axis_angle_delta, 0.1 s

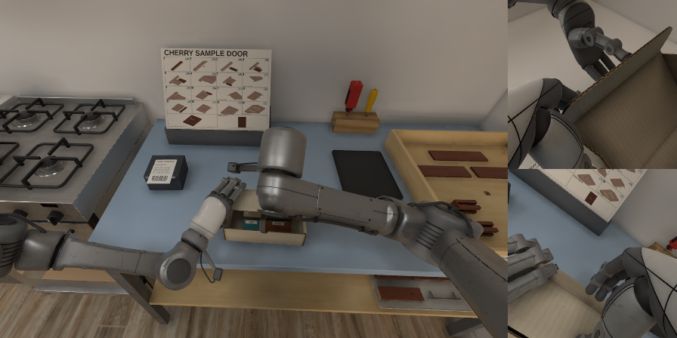R 541 -6 187, -9 -1 -100, 100 -2 -9, 53, tips 13 16 134, 25 85 136, 7 85 135, -11 85 131. L 556 90 140, 86 -25 -44, -34 34 -87, 62, tips 12 -12 134, 25 -92 135, 6 -88 135, -11 -85 131. Base. Camera 137 8 670, 71 5 -70, 7 -100 0

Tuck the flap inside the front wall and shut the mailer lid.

right position: -0.1 0.2 -1.7; rotation: 0.29 -0.96 -0.03 2.0; thumb: 0.0 0.0 0.0; index: 0.0 0.0 0.0; middle: 0.0 0.0 0.0; ring: 0.0 0.0 0.0
left position: 1.1 2.6 1.3; rotation: -0.01 1.00 -0.04 4.7; gripper: 6.1; thumb: 0.0 0.0 -0.1; index: 0.0 0.2 0.0; middle: 0.0 -0.2 0.0; ring: 0.0 -0.3 0.0
base: 0.0 0.0 0.0
